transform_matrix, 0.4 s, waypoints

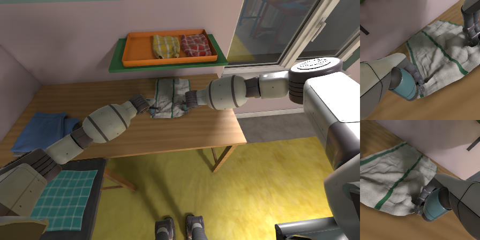R 712 -110 20, -1 1 -100, 100 -7 -1, 0, tips 23 50 151, 30 69 153, 6 70 153. L 704 118 20, 0 -1 -100, -100 9 0, 0, tips 22 -52 151, 30 -71 154, 6 -65 152. Base. Head -6 54. Camera 112 -7 749, 58 -6 -81, -10 -100 0
right matrix: 0.072 0.997 -0.007 0.712 0.997 -0.072 0.006 -0.110 0.006 -0.007 -1.000 0.020; gripper: 0.000; thumb: 0.023 0.050 0.151; index: 0.030 0.069 0.153; middle: 0.006 0.070 0.153
left matrix: -0.089 -0.996 -0.001 0.704 -0.996 0.089 -0.014 0.118 0.014 0.000 -1.000 0.020; gripper: 0.000; thumb: 0.022 -0.052 0.151; index: 0.030 -0.071 0.154; middle: 0.006 -0.065 0.152
base: 0.000 0.000 0.000
head: -0.099 0.951

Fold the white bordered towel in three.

right matrix: 0.059 0.998 -0.011 0.702 0.998 -0.059 0.000 -0.109 -0.001 -0.011 -1.000 0.047; thumb: 0.025 0.073 0.141; index: 0.029 0.052 0.146; middle: 0.006 0.064 0.150
left matrix: -0.081 -0.997 -0.006 0.697 -0.997 0.081 -0.003 0.120 0.003 0.005 -1.000 0.045; thumb: 0.025 -0.075 0.141; index: 0.029 -0.053 0.147; middle: 0.007 -0.062 0.150
head: -0.097 0.951
